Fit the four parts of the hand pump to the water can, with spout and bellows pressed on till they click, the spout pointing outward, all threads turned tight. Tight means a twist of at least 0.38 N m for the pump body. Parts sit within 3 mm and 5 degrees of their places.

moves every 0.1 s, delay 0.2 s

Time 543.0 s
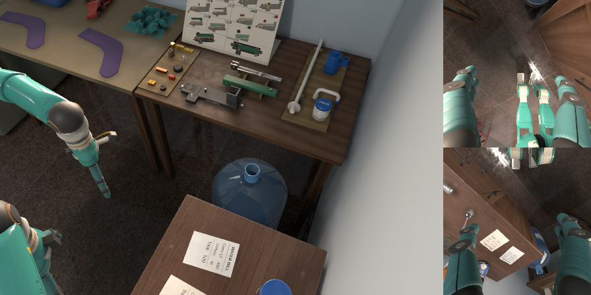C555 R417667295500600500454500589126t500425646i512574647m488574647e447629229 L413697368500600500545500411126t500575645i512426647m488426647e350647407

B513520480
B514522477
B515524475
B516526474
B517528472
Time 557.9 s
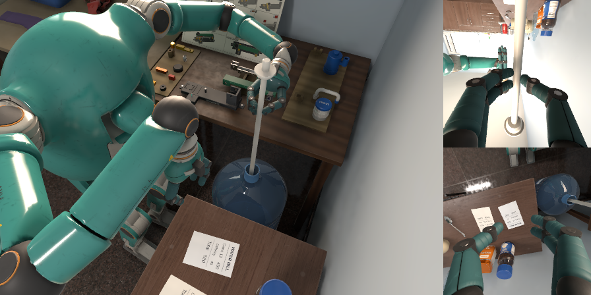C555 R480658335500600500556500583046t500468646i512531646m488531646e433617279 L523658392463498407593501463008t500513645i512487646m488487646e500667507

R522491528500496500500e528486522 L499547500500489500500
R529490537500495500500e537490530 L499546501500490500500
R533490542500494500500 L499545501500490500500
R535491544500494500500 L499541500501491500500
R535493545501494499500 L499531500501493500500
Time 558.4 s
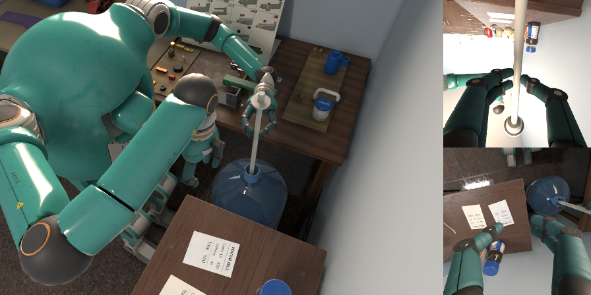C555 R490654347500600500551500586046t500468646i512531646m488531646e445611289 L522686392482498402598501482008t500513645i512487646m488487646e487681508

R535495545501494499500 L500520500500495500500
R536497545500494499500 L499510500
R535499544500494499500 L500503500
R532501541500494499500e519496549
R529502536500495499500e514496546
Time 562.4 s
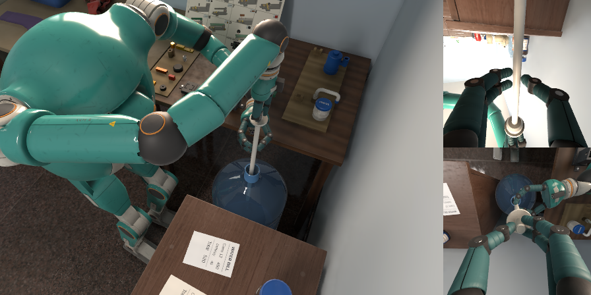C555 R522661391500600500532500595007t500490645i512515646m488514646e472614335 L522700393493498400600501493014t500515645i512484647m488484646e478688507

R500505500 L511489531502499502500t500521500i500479500m500479500
R500515499 L521489533503499503500t500514500
R501527498 L531489534505498504500
R501537497e502517496 L539488535506497505500
R501543497 L543488536507496506500
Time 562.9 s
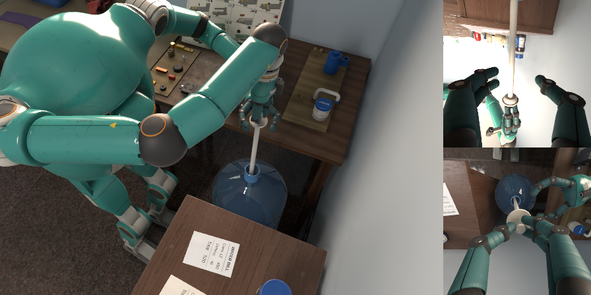C555 R522664391500600500532500595007t500490645i512515646m488514646e472616335 L528695409495501400600504495064t500541646i512460647m488460647e477679516

R500545497 L544488537507496506500m500499500
R500546497 L544488537507495506500
R501546497 L543489538508494506500
R501545498 L542491539509493507500
R500543499e499520503 L540494540510491508500
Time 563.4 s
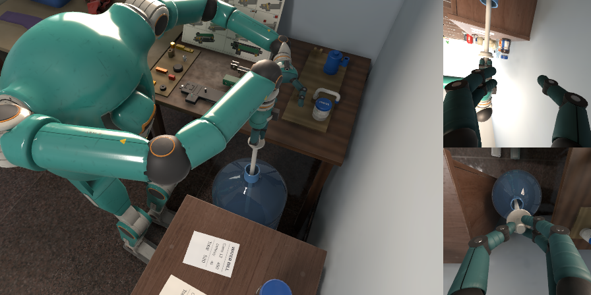C555 R522687390500600500532500595007t500490645i512515646m488514646e473628332 L551689430501514401599515503069t500544646i512458647m488457646e485664520

R500541499e499519504 L539496542512489510500
R500539499e499520505 L537498543514487511500
R499534500e499519505 L535502544515485513500
R500522500 L532504546517483514500
R500516500 L529508547518481515500
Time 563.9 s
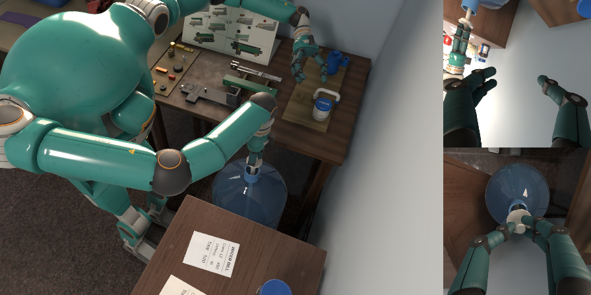C555 R523709389500600500532500595007t500490645i512515646m488514646e472641334 L571686451513533407594527522069t500544646i512458647m488457646e494649520

R500512500 L525511545519479515500
R499511500 L523512544519477514500
R500509500499501500500 L521512543518475512500
R500508500 L520513542517473510500
R500504500500500500500 L519514542516472508500
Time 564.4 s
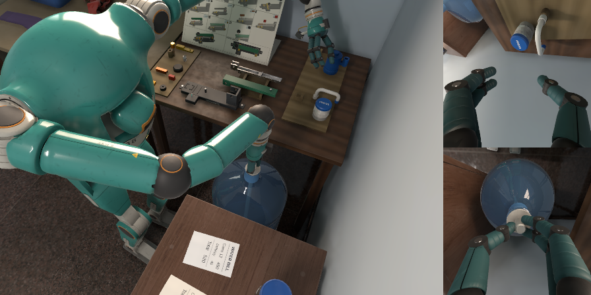C555 R522721389500600501532499595007t500490645i512515646m488514646e471646335 L589692479529570435565535567069t500544646i512457647m488457646e499634518

L520515542515472506500
R500504500 L521515541515472505500
Ri500492497m500493498 L520514539514472503500
L517513534513475501500
L514511527510480500500
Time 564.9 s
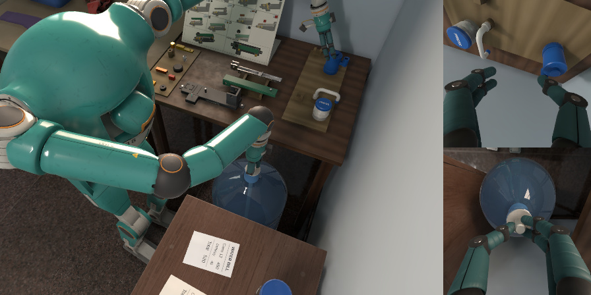C555 R523722389500600500533500594007t500490645i512514645m488513645e471647336 L600700504541589478517517597069t500544646i512457647m488457646e504631514

L510508518507486500500
L506505510504492500500
hold
L500501500501499500500
L500501500
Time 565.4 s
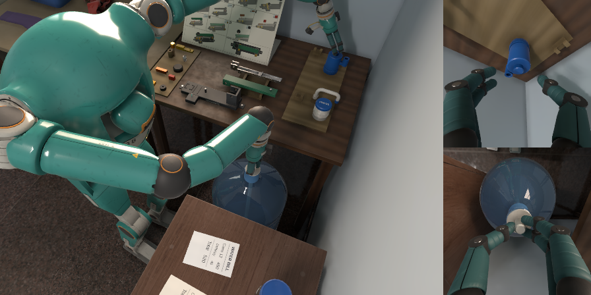C555 R523722389500600500533500594007t500490645i512514645m488513646e471647336 L607705518543590506484500599069t500544646i512457647m488457646e509635508

hold
hold
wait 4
L502501499
hold
L501500500
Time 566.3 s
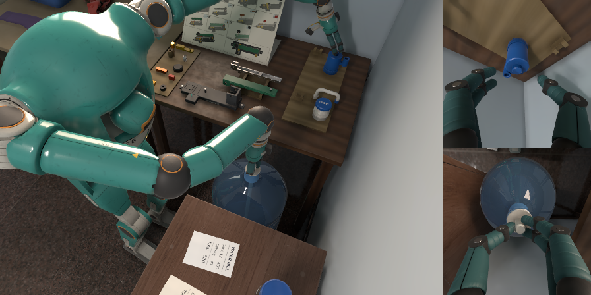C555 R523722389500600500533500594007t500490645i512514645m488513646e471647336 L607705518543590508483500599069t500544646i512457647m488457646e509635508

hold
Rt500509496i500493498m500494498 L500501501t500499500i500501500m500501500
R500503500t500504498i500497499m500498499 L503510501
R500502500t500499500i500501500m500501500 L507520502500500499500
Rt500498500i500502500m500502500 L509525502
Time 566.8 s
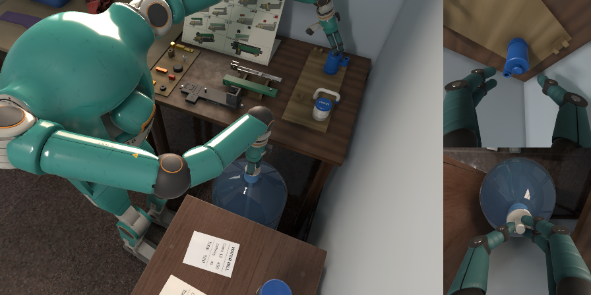C555 R523722389500600500533500595007t500490645i512515645m488513646e471647336 L607705518543590508483500599069t500543646i512458647m488457646e509635508

R500501500t500497500i500503500m500503500 L508525502
R500494500t500496500i500504500m500504500 L506522501
R500485500t500486500i500512500m500511500 L505518501500500500500
R500479500i500510501m500509501 L503511501
R500478500i500505501m500506501 L501505500
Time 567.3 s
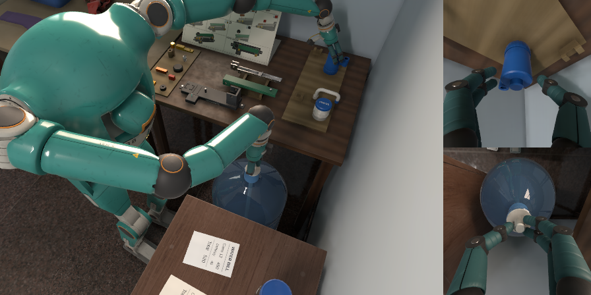C555 R523720389500600500533500595016t500485645i512519646m488518646e471646336 L611718519544590507484500599068t500543646i512458647m488458646e514646500

R500481500i500500501
R499486500
R500492500
hold
hold
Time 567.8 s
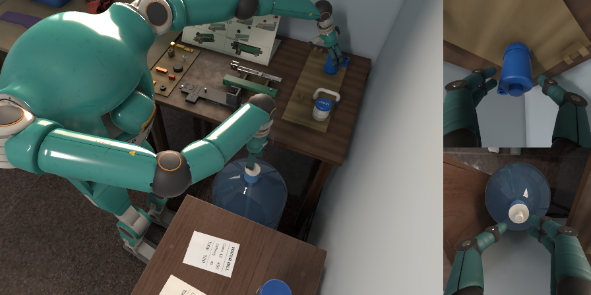C555 R522710389500600500533500595035t500473645i512526647m488525647e472641334 L611720519544590507484500599068t500543646i512458647m488458646e516648496

hold
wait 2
R495491494 L500500500500501500500t500497500i500503500m500503500
R490479488e498485480 L500499500t500495500i500505500m500505500
R484467481 Lt500495500i500505500m500505500
R479459475 Lt500495500i500505500m500505500
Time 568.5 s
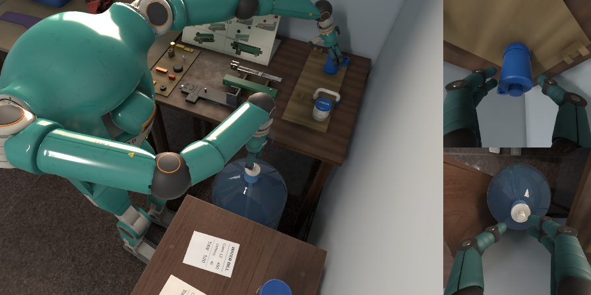C555 R521707387500600500533500594035t500473645i512525647m488525647e472640332 L611720519544590507484500599065t500542646i512459647m488459646e516648496

R475457469 L500500500500499500500t500495500i500505500m500505500
R471461465 Lt500495500i500505500m500505500
R467469461e475480455 Lt500495500i500505500m500505500
R465476457 Lt500499500i500505500m500501500
R463481454 Lt500496499i500503500m500503500
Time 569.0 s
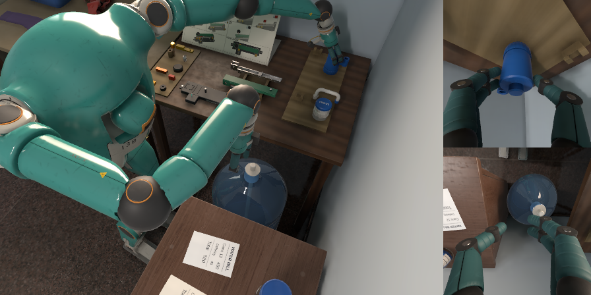C555 R508686371501600500533500594035t500473645i512525647m488525647e465628311 L611720519543590507484500599052t500535646i512466647m488465647e516648496

R462486453 Lt500487497i500508498m500509498
R462487453 Lt500479494i500514497m500515497
R462487454e452489463 L500498500t500477493i500517496m500517496
R464488456e451488468 L500490500t500477493i500517496m500518496
R468489461 L500480500i500518496
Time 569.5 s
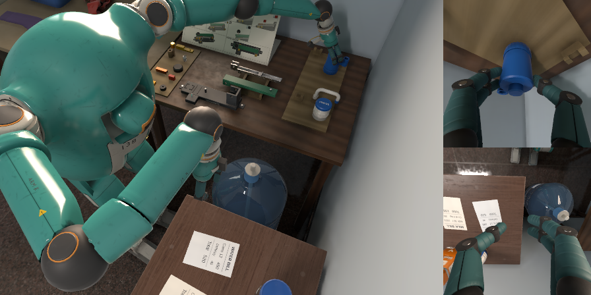C555 R488677345500600500533499594035t500473645i512525647m488525647e445622287 L611720519543590507484500599048t500532645i512468647m488467646e516648496

R476493471 L497474496
R485494481 L494470492
R493498491 L489468485
R498500498499500500500 L484466477499501500500
L479469471500503501500
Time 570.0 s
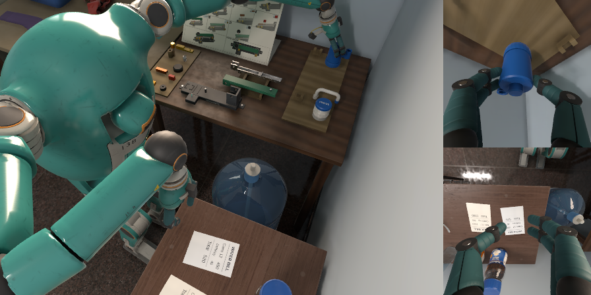C555 R475672329500600501533499594035t500473645i512525647m488525647e423617274 L610709518544590508483500599047t500532645i512468647m488467646e512640504

L477474466500506501500
L473484460500510502500
L470492454500514503500
L468498451500516503500
L468501451499517503500
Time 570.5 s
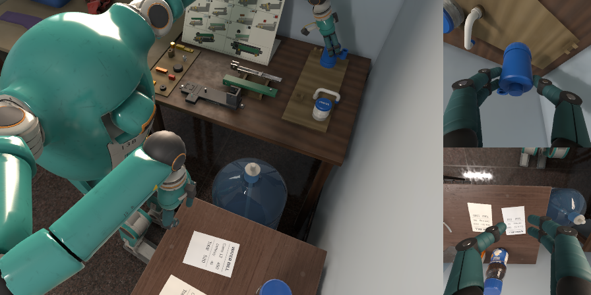C555 R475672329500600500533500594035t500473645i512525647m488525647e423617274 L597694498542591503495499600047t500532645i512468647m488467646e503622513

L468502451499517503500
L469502451499517502500
L469501452499517502500
L468501452500517501500
L468501452499518501500
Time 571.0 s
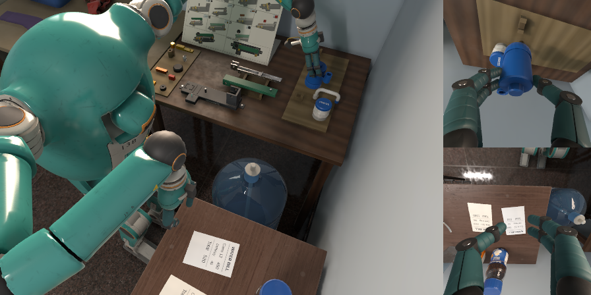C555 R475672329500600500533500594035t500473645i512525647m488525647e423617274 L580695473538592491523500597047t500532645i512468647m488467646e499615515

L468502452499518501500
L468502452499517500500
L468502452498516500500
L468501452498517499500
L468502451498517499500
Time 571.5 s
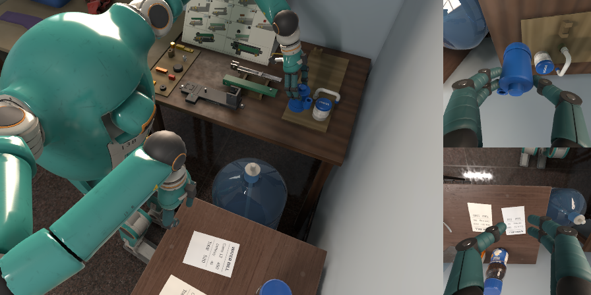C555 R475672329500600500533500594035t500473645i512525647m488525647e423617274 L561696443531592478556501583047t500532645i512468647m488467646e500617514

L468502452498517499500e516522488
L469502453498516498500e517521485
L472502457498515498500
L476500463498513498500
L481503473498509499500
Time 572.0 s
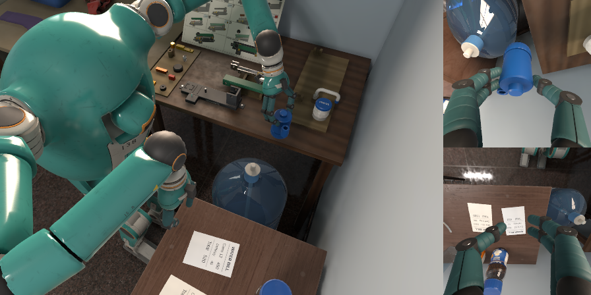C555 R475672329500600500533500594035t500473645i512525647m488525647e423617274 L543696417525590465579501561047t500532645i512468647m488467646e508628509

L488500483498506499500
L494500492
L499500497500501500500
hold
hold
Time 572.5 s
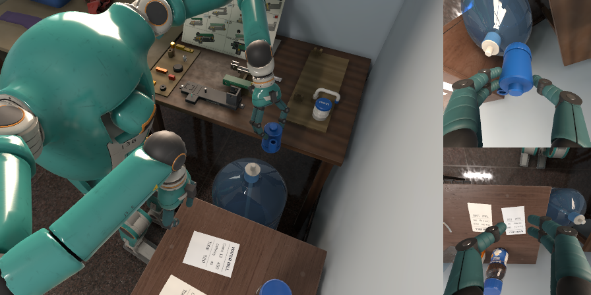C555 R475672329500600500533500594035t500473645i512525647m488525647e423617274 L536697406522589460586501550047t500532645i512468647m488467646e513636503

L500499501
hold
hold
hold
L494501493
L488503486
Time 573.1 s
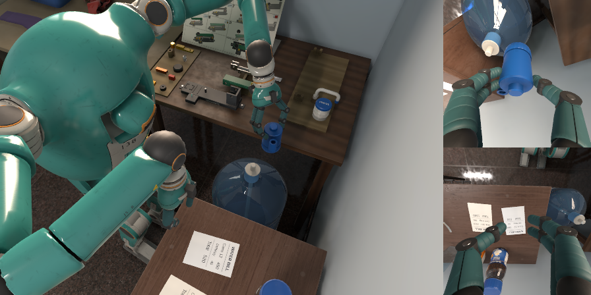C555 R475672329500600500533500594035t500473645i512525647m488525647e423617274 L536697406522589460587501550047t500532645i512468647m488467646e513636503

L484504483501500500500
L484503482
L484503482
L483504482501500501500
L484506483e509512480
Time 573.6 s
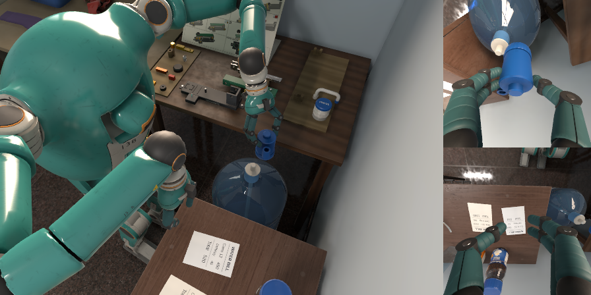C555 R475672329500600500533500594035t500473645i512525647m488525647e423617274 L530698399522589461587501550047t500532645i512468647m488467646e517642496

L486508485
L491514490
L496518495
L499517499
L500515500
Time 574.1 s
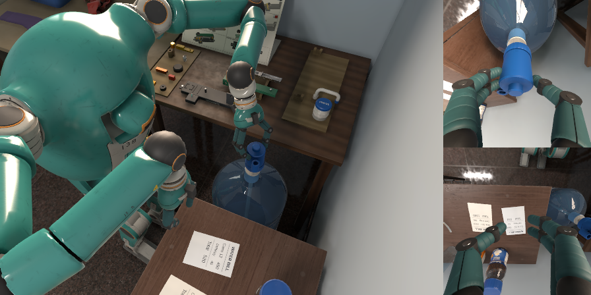C555 R475672329500600500533500594035t500473645i512525647m488525647e423617274 L522701391521590462587501550047t500532645i512468647m488467646e521650487

L500513500
L500511500
L500509500
L500508500
L501506500
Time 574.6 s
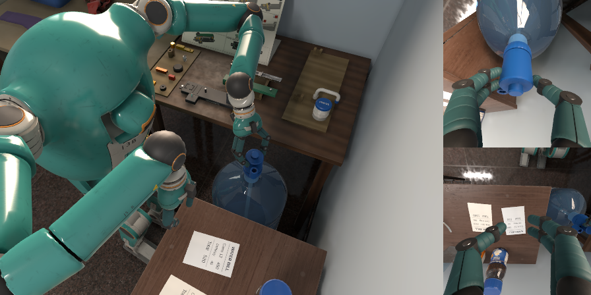C555 R475672329500600500533500594035t500473645i512525647m488525647e423617274 L522711390521590462587501550047t500532645i512468647m488467646e520655486

hold
hold
hold
R501500499
L502504498500502500500
L502504499500510500500
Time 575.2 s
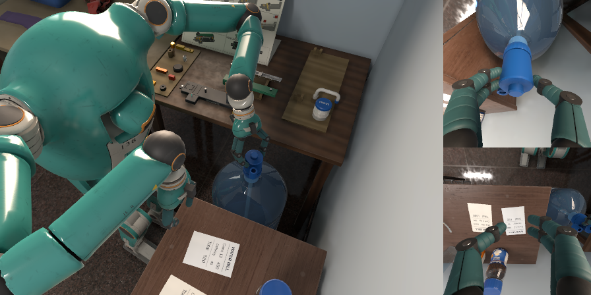C555 R474672329500600500533500594035t500473645i512525647m488525647e423617274 L522712391521590461587501550047t500532645i512468646m488467646e519656487

L503504499501519500500
L504503498501530500500e503482505
L504503498500539500500e507471501
L505503498500541500500e510468493
L505502497500540500500e509481488
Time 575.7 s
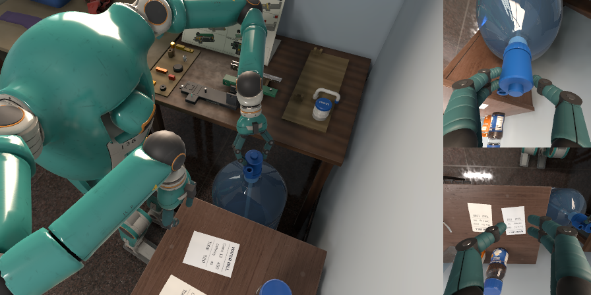C555 R474672329500600500533500594035t500473645i512525647m488525647e423617274 L522712391506590457599502517047t500532645i512468646m488467646e519651489

L505502497500541500500
L504502496500543500500t500479495i500519495m500519496
L504502495500545499500
L503502495499546499500
L502502494499546500500
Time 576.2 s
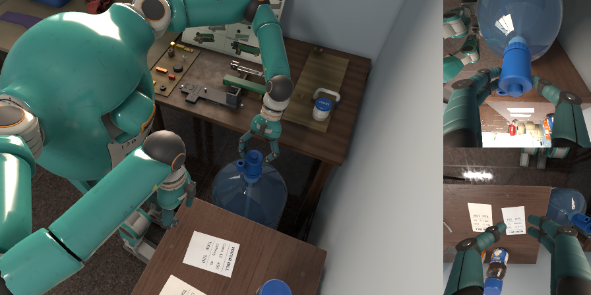C555 R474672329500600500533500594035t500473645i512525647m488525647e423617274 L523712390473590466581502441047t500531645i512467646m488466646e524643483

L502502494500547500500
L501502494500548500500
L500502494500548500500
L500502494500547499500
L499502494500547499500
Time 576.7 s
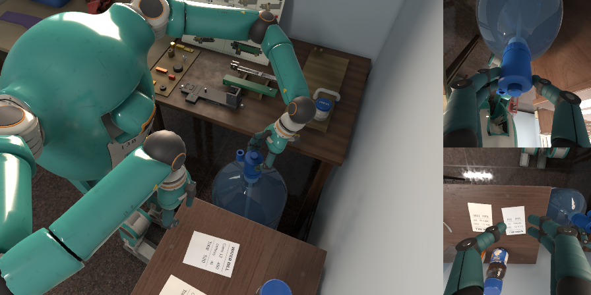C555 R475672329500600500533500594035t500473645i512525647m488525647e423617274 L523712389455589499506502400047t500531645i512467646m488466647e529647462

L498502495500547500500
L498502495500547500500
L497502495500547500500e498490472
L497502496499547500500e499482475
L497502496499547500500e498485481
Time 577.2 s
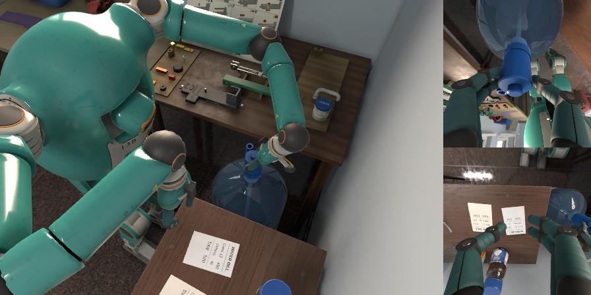C555 R475672329500600500533500594035t500473645i512525647m488525647e423617274 L523712388471589534426502432047t500531645i512467646m488466647e528646442

L497502497500548500500
L497502498500548500500
L497502498500547500500
L497502499499547500500
L497502499499548500500
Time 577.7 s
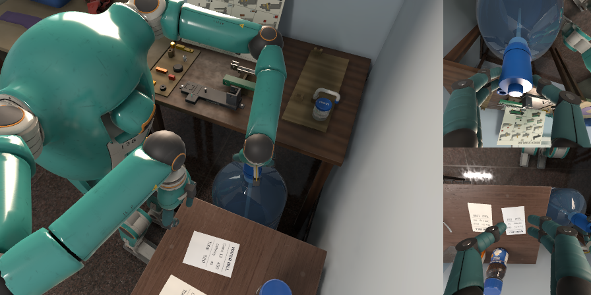C555 R475672329500600500533500594035t500473645i512525647m488525647e423617274 L522713388507589544401501515047t500532645i512468646m488467647e528640433

L497502500500548500500
L498502500500548500500
L499502501500547500500
L499502501499547500500i500516496
L500502502499546500500
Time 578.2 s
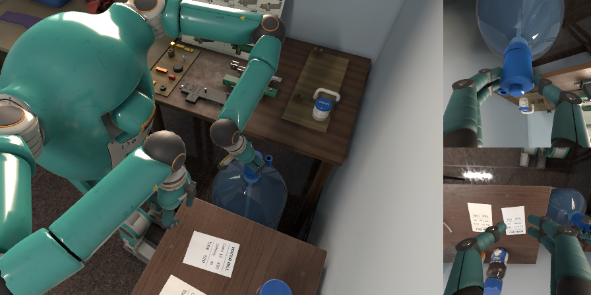C555 R475672329500600500533500594035t500473645i512525647m488525647e423617274 L521713389539590522450500586047t500533646i512470646m488468646e529634438

L501502502500544500500
L501501501500537500500
L502501500500528500500
L502501499499518500500
L501501499499508500500
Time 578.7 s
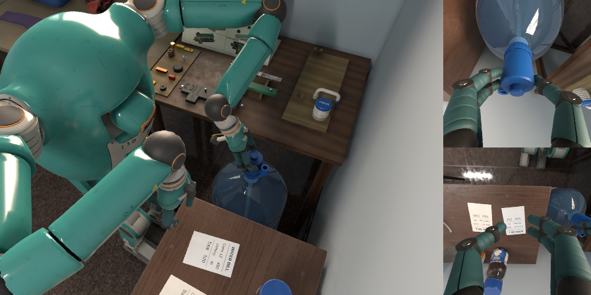C555 R475672329500600500533500594035t500473645i512525647m488525647e422617274 L521713390543590489524500597047t500534646i512470646m488468646e531627452

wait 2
Lt500487497i500509498m500509498
Lt500499500i500501500m500501500
Lt500501500i500499500m500499500
L501498499t500502500i500497500m500497500
L501488499t500502500i500496500m500496500
L501477499499498501500t500506500i500492500m500493500
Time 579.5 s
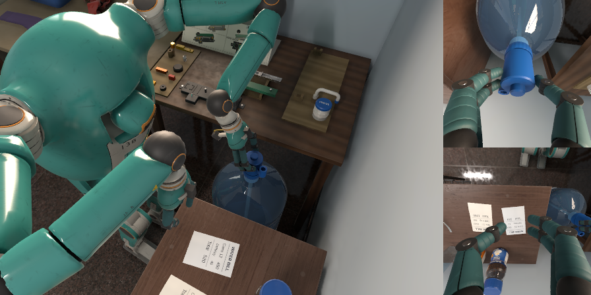C555 R475672329500600500533500594035t500473645i512525647m488525647e422617274 L521713390541590484534501594051t500536646i512469646m488467646e531626456

L500478500494486504500t500507499i500492500m500493500
L500486500489472508500t500504499e499495507
L501494500485461511500t500501500
L502498499483454512500
L501501500483451513500
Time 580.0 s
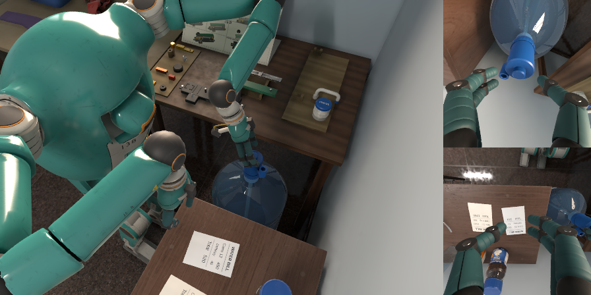C555 R475672329500600500533500594035t500473645i512525647m488525647e422617274 L521704389538591485505514599066t500543645i512460646m488460646e530621460

L501500500484451512500
L501500500485451511500
L501500500485450511500e500508504
L501500499486449511500
L501500499488449511500
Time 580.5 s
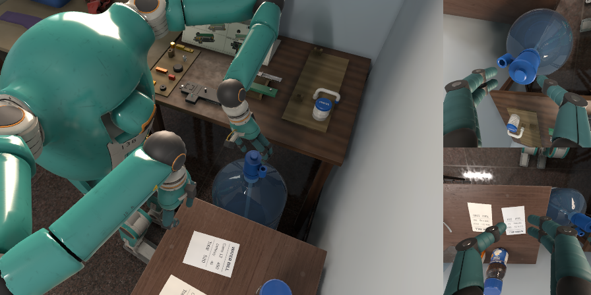C555 R475672329500600500533500594035t500473645i512525647m488525647e422617274 L522704389529595489421531553066t500543646i512459646m488459646e530628463

L501500499489449510500
L501500500489449510500
L501500500490449509500
L501501500492448509500e499506500
L501501499493447509500
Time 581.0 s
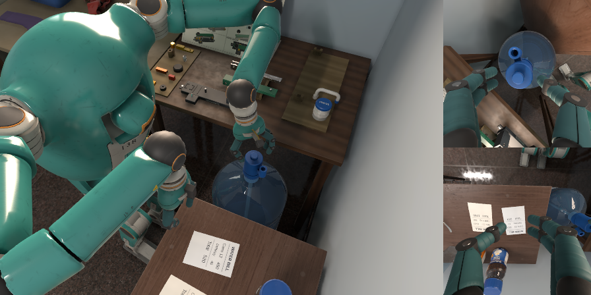C555 R475672329500600500533500594035t500473645i512525647m488525647e423617274 L522704389520598492411515457066t500543646i512459646m488459646e530633465

L501500499493448508500
L500501500495448508500
L501500499496447507500
L501500499497447507500e500505498
L501500499497447507500
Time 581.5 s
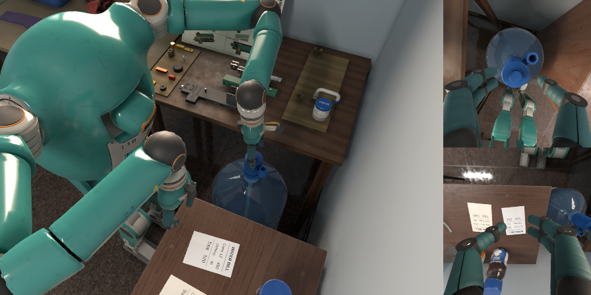C555 R475672329500600500533500594035t500473645i512525647m488525647e422617274 L522704389510599496488497401066t500543646i512459646m488459646e529638465

L501499499498448506500
L501501500500448505500
L501507500501454504500
L501514500500463503500
L500518500500475502500
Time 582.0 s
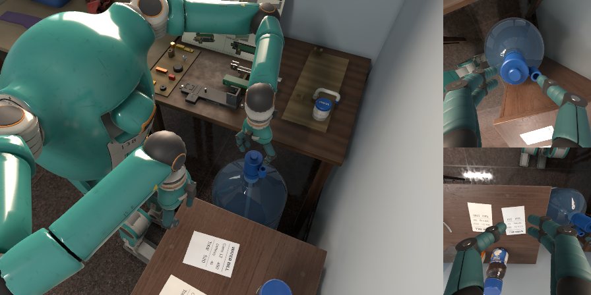C555 R475672329500600500533500594035t500473645i512525647m488525647e422617274 L523704389502600499577498436066t500543646i512459646m488459646e529641463

L500518500500486501500
L500512500500494500500
hold
hold
hold
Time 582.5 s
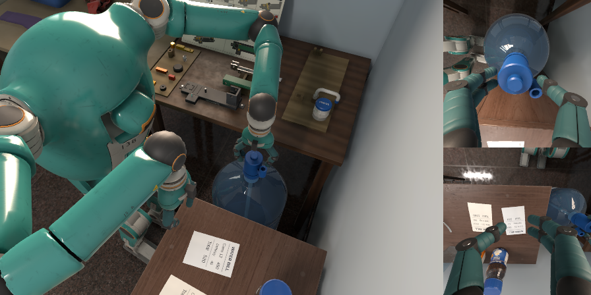C555 R475672329500600500533500594035t500473645i512525647m488525647e422617274 L523712389499600500594501466066t500543646i512459646m488459646e528647463

hold
hold
hold
L500499500
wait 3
L499500502
L499500504
hold
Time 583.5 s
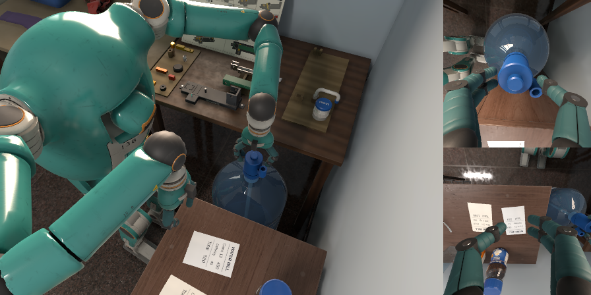C555 R475672329500600500533500594035t500473645i512525647m488525647e422617274 L522712389499600500594501465066t500543646i512459646m488459646e528647463

L500500501
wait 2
L500500501t500495500i500505501m500505500
L499500503500501500500
L499500504t500495500i500505500m500505500
L500500502500499500500t500495500i500505500m500505500
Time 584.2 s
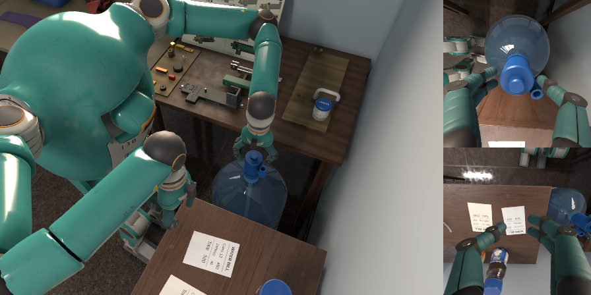C555 R475672329500600500533500594035t500473645i512525647m488525647e422617274 L522712390499600500594501465064t500542646i512460646m488460646e528647464

Lt500495500i500505500m500505500
Lt500501500i500505500m500505500
Lt500501500i500505500m500505500
Li500505500m500499500
L500501500500505500500i500505500m500499500
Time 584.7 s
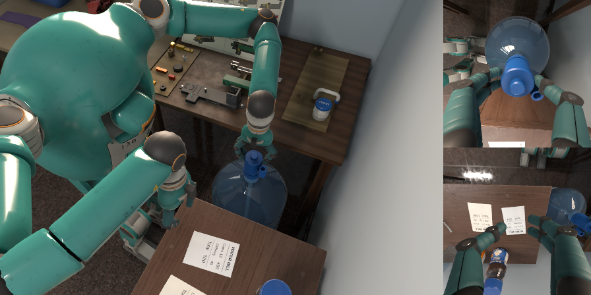C555 R475672329500600500533500594035t500473645i512525647m488525647e422617274 L522712391499600500594501466052t500537646i512468647m488467647e528647465

L500502500500514500500i500505500
L500502500500526500500t500495499i500503499m500504499
L500501500500536500500t500486497i500509497m500510498
L500501499500542500500t500478495i500514496m500516497
L498501499500545500500t500477494i500515496m500515497
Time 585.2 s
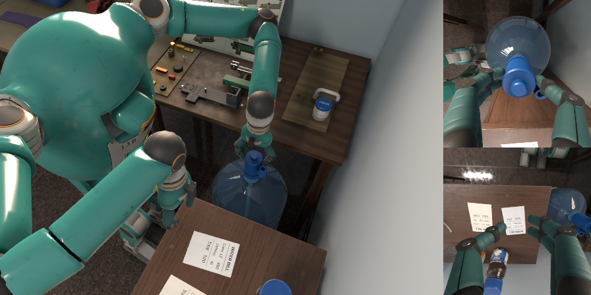C555 R475672329500600500533500594035t500473645i512525647m488525647e422617274 L522712391499600500587501452051t500538646i512472647m488467647e528646465

L497501500499545500500t500476494i500516496m500516497
L497501500499545500500i500515496
L496502500500545500500
L495502501501545500500
L495502501501545500500
